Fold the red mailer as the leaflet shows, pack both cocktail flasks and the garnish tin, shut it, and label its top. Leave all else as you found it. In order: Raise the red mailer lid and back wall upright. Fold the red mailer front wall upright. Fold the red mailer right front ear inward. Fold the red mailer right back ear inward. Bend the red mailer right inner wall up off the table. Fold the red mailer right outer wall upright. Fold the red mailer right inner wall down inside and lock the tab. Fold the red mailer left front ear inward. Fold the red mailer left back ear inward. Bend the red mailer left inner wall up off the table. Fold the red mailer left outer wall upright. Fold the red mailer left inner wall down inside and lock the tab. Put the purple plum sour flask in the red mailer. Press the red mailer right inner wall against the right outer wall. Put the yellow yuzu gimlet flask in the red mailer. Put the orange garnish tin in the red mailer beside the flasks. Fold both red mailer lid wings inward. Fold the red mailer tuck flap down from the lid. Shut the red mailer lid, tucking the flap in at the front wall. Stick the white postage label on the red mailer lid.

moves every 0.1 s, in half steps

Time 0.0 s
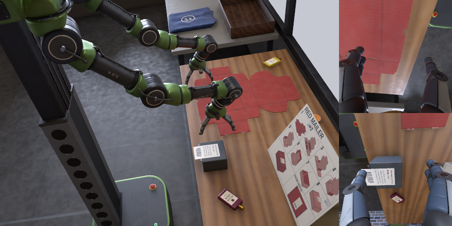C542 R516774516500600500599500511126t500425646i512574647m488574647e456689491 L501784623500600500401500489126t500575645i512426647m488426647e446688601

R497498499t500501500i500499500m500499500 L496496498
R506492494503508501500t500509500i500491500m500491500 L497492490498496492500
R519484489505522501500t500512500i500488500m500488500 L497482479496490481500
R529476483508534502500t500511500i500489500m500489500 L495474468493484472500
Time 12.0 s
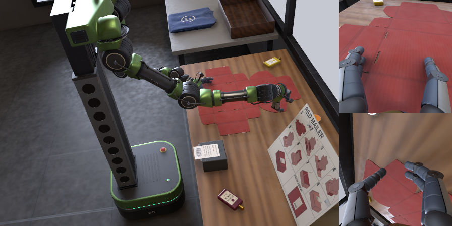C542 R604794568533591526429542444039t500471645i512527646m488527646e488746547 L521806630586548519519506402126t500575646i512426647m488425646e389773664

hold
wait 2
Lm500502501
R504500502
Lt500501499
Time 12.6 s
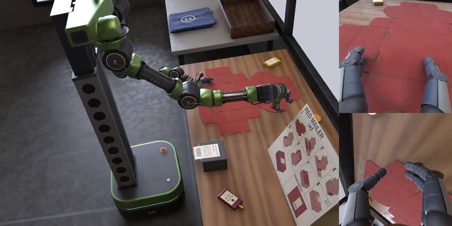C542 R605795568533591526429542444039t500471645i512527646m488527646e488745547 L521806630586548519518506402126t500574646i512426647m488425646e389773664

Lm500503501
Lt500502499
R500500500 Lt500502500
hold
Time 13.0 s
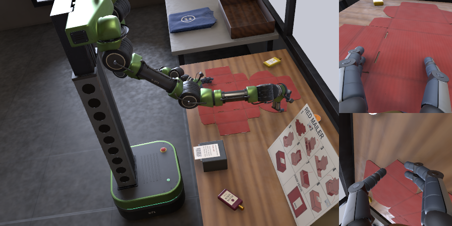C542 R605795568533591526429542444039t500471645i512527646m488527646e488745547 L521806630586548519518506402126t500575646i512426647m488425646e389773664

R500504500
R502524499
R502546499499500498500 L496522500m500503502
R499554498 Lt500502499m500504502
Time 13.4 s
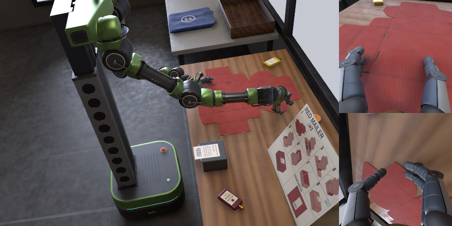C542 R605800568533591526429542443039t500471645i512527646m488527646e489744547 L521806630586548519518506402126t500575646i512426647m488425646e389773664

R498544501
R499526505 L497522502
R498510513
R497504515
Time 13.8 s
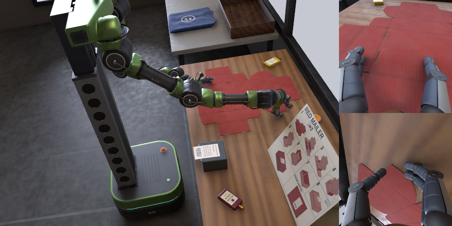C542 R605804569534591526429542443039t500471645i512527646m488527646e490743547 L521806630586548519519506402126t500575646i512426647m488425647e389773664

R498504517
R500502512i500501500m500502500
R498500513 Lt500503498m500505501
R497496511m500501501
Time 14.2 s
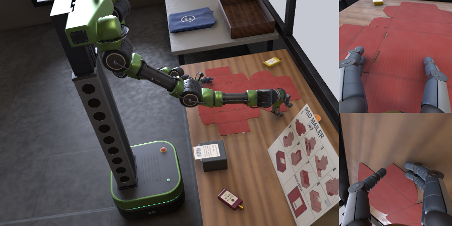C542 R606804570534591525429542443040t500471645i512528646m488529646e490743548 L521806630586548519518506402126t500575646i512426647m488425646e389773664

R497490511m500500501 Lm500505502
R496490505m500499501 Lm500506502
R498494497m500497500
R498506492 Lm500506502
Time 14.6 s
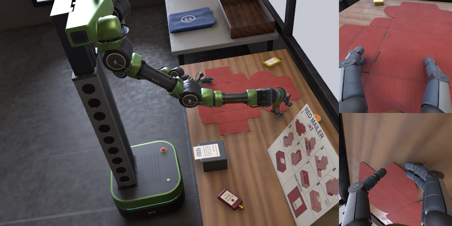C542 R605803570533591526429542443041t500471645i512528646m488530647e489744548 L522806631586548520519506402126t500576645i512426647m488426646e389773664

R499514491m500496499
R499512498 Lt500502500m500505503
R500506504 Lt500501500
R499504510m500501500
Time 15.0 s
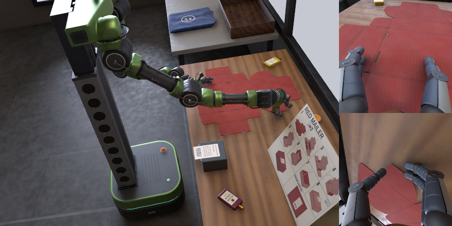C542 R605804570534591526429542443039t500471645i512527646m488526646e490743547 L521806631586548520519506402126t500576645i512426647m488426647e389773664

R498504513i500501501
R498504513m500502501
R497502511503500501500
R497496511510500501500
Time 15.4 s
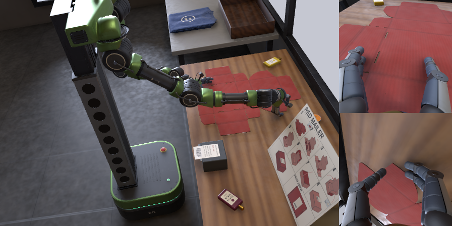C542 R606804570534590526429543444040t500471645i512528647m488528647e490743548 L521806630586548520519506402126t500575645i512426647m488425647e389773664

R496490509520500502500
R496480509528500500500
R494472513534500499500 Lm500507501
R492466518537500497500
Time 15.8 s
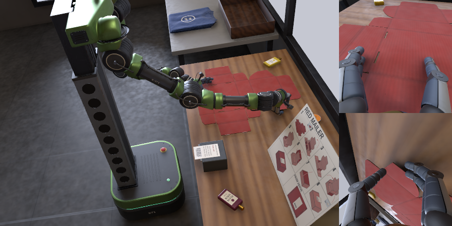C542 R606801570534586538430550450041t500471645i512528647m488529647e490743545 L522806630585548520519506402126t500575645i512426647m488425646e389773664

R491460524539498496500m500499500
R492460530534494491500 Lm500508503
R491466533523486489500m500499500 Lm500509504
R491478533507478484500m500499500
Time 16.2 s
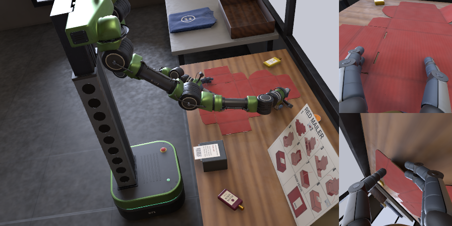C542 R605793575537574556436564457039t500471645i512528647m488527646e489744544 L521806630585548520520506402126t500575646i512426647m488424645e389773664

R491488533493470481500 Lm500510504
R492494530485466479500
R490498531482466478500m500503501 Lm500511504
R490502531478468478500
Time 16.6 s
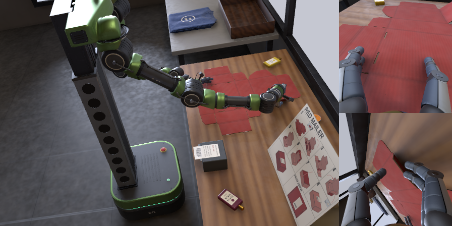C542 R604791578535575556455566440038t500471645i512528647m488524645e492740543 L521806631585548520520506402126t500575645i512426647m488424646e389773664

R489506532475470477500m500505502
R489510532473470478500m500506502 Lm500512504
R490504527472470477500 Lm500512505
R490504522472472477500 Lm500512505
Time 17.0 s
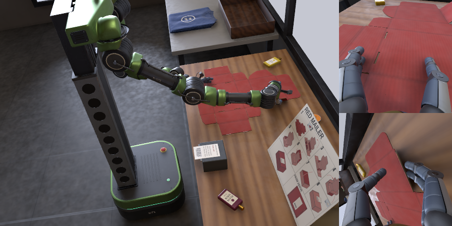C542 R602792583536579550476559423042t500471645i512528647m488532647e494739546 L521806631585548521520506402126t500576645i512426647m488425646e389773664

R489508520470476476500m500498500
R487514521469480474500m500496500
R489516520469482474500 Lm500512504
R487518521470482476500i500499499m500495499 Lt500501500
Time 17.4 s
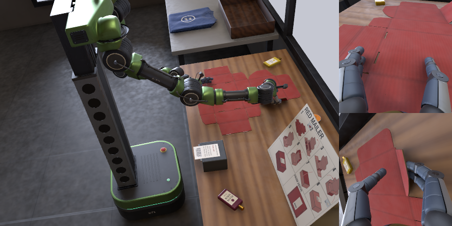C542 R600794586543581540493547412042t500471645i512529647m488531647e491743549 L521806631585548521520506402126t500576645i512426647m488425647e389773664

R489516520471482478500i500498499m500495499 Lm500513504
R492512514479488484500i500497499m500495499
R495506507488494491500
R499502503i500496499
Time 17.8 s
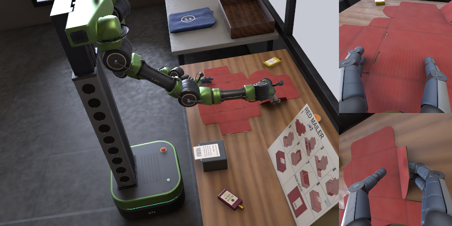C542 R599796588549581532506534406041t500471645i512530647m488528647e488746551 L521806631585548521520506402126t500576646i512426647m488425646e389773664

Lm500513504
Ri500495499
hold
Ri500495500 Lt500500499
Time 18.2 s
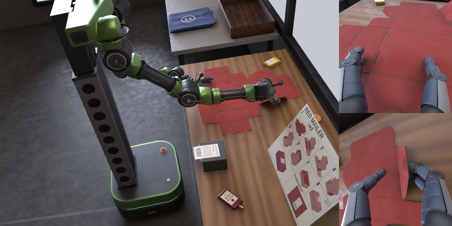C542 R599796588549581532506534406040t500471645i512529646m488527647e487746551 L521806631585548521520506402126t500576645i512426647m488425646e389773664

Lt500500499m500514505
Lt500499500
R499500503t500505500i500499500m500499500 Lt500500501
R502500508501496502500i500501500
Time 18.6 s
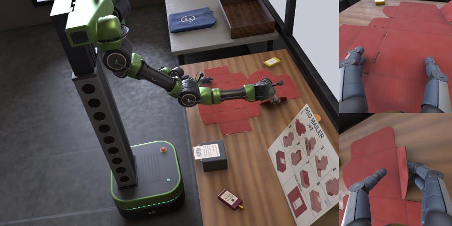C542 R599796588549581532506534406038t500473645i512528647m488527647e487746551 L521806631585548521520506402126t500576645i512426647m488425646e389773664

R504502511501494502500m500501500 Lm500515504
R506502506t500505500m500499500
R504502500t500505500m500499500 Lt500499500
R501502495i500499500m500499500 Lm500515505
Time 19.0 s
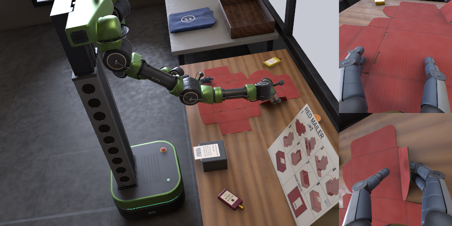C542 R600797589547581533508534406034t500479645i512530647m488529647e490744552 L521806631585548521520506402126t500576646i512426647m488425646e389773664

R503502494t500505500
R500502493t500505500 Lt500499500
R500502493 Lm500516505
R501502495t500505500 Lt500499500
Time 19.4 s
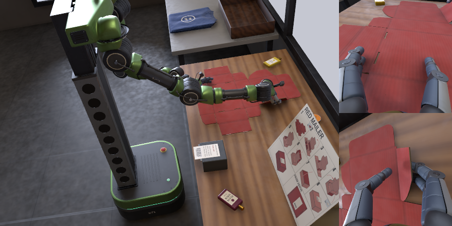C542 R600797588547581534508534406029t500484645i512531647m488528647e490743551 L521806631585548521520506402126t500576645i512426647m488425646e389773664

R501500495t500505500
R501500497t500505500
Rt500505500
Rt500505500 Lt500498501m500517505
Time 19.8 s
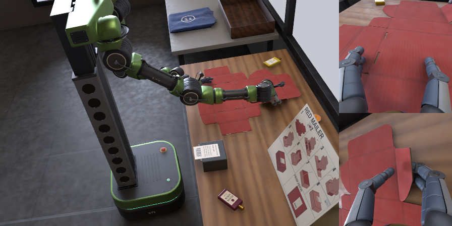C542 R600798587547581534508534406022t500490645i512531647m488528647e490743551 L521806631585548521520506402126t500576645i512426647m488425646e389773664

Rt500505500
Rt500501499i500498499m500498499
Rt500504497i500493498m500494498
Rt500509494i500489497m500489497 Lm500517506
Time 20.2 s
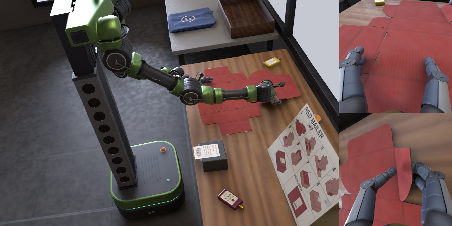C542 R600798587547581534508534406016t500495644i512529646m488526646e490743551 L521806631585548521520506402126t500576645i512426647m488425646e389773664

Rt500512493i500487497m500488497
Lt500497501
Rt500506498i500492498m500492498
Ri500493499m500493499
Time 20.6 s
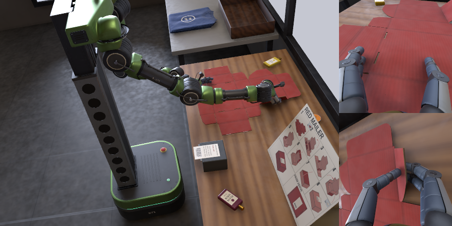C542 R600798587547581534508534406000t500504639i512521644m488519644e490743551 L521806631585548521520506402126t500575645i512426647m488425647e389773664

R493486504500498496500 Lm500518505
R478458506500494488500t500504499i500493499m500492498
R462434506498488485500t500505498i500493498
R450420502497484483500t500506498i500493498m500491497 Lt500497502
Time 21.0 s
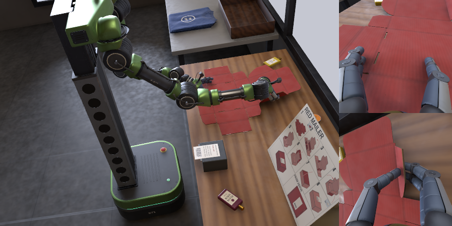C542 R597792587551579535513533406000t500504640i512520645m488519645e485748550 L522806631585548521520506402126t500575645i512426647m488426647e389773664

R442420499495480484500m500490497
R432426496494480485500t500506497
R425434495492482486500m500488496
R420440494490484487500t500507497i500493499
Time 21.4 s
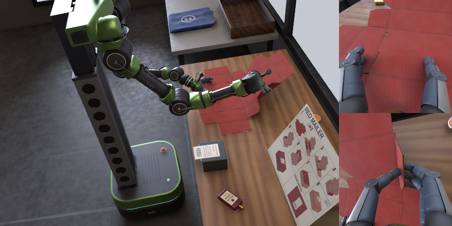C542 R586778587554575538526527408000t500504641i512520645m488520646e476756549 L521806631585548520520506402126t500575646i512426647m488426647e389773664

R415448494487484486500t500507496
R411456494487486486500 Lm500517504
R406466495486488488500i500493498m500487495
R405478496483490487500t500508496
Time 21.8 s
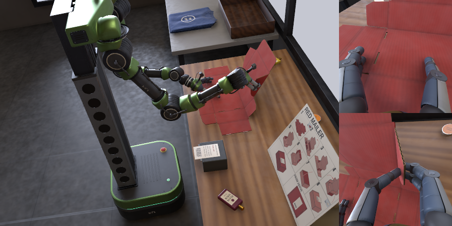C542 R568769585559572536537515409000t500505641i512519645m488520646e464763549 L521806631585548520520506402126t500575646i512426647m488426646e389773664

R402488495483492487500m500486495
R402496495483494487500
R402506495482496490500
R402516495481498491500 Lm500517505
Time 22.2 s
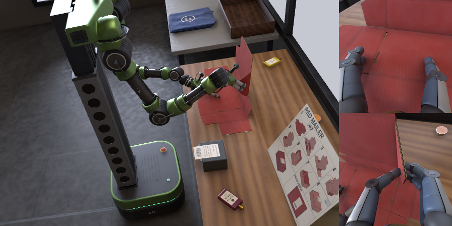C542 R553768584563571531541503409000t500505641i512519645m488520647e449770550 L521806631586548520520506402126t500575646i512426647m488426646e389773664

R406526495480496489500 Lt500496501
R411532490480492486500
R422534485482484481500 Lm500517506
R437530484485474479500
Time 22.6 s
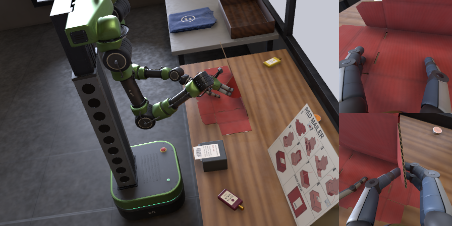C542 R535773582570567526546486412000t500504642i512519645m488520646e431774550 L522806631585548520520506402126t500575645i512426647m488426646e389773664

R454528481486468476500
R466526481486466476500
R468526481483466475500t500509494i500494499 Lm500517505
R471528482483466475500
